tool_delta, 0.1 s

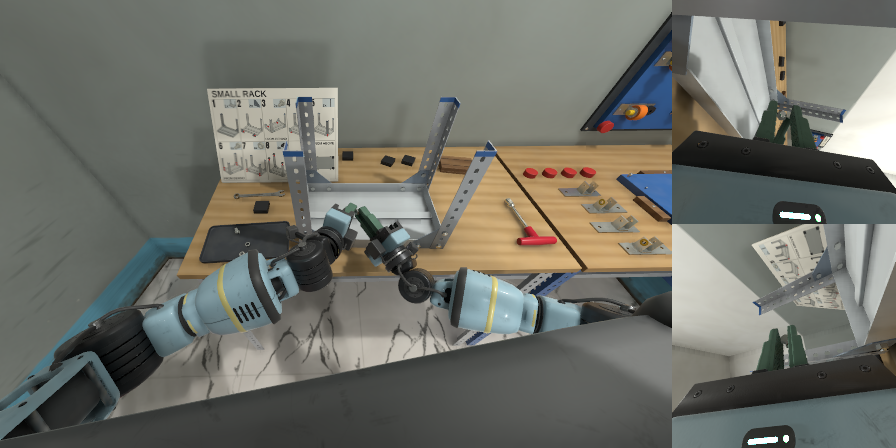R 65 449 426, -54 -24 80, -33 94 6, 12. L 35 438 422, 39 26 88, 23 -96 18, 19. Base. Head -10 49. Camera 577, 0 75 66, 100 0 0

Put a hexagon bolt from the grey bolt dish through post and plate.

R500500500500500500488 L500500498500500500503 B500500500 E499500
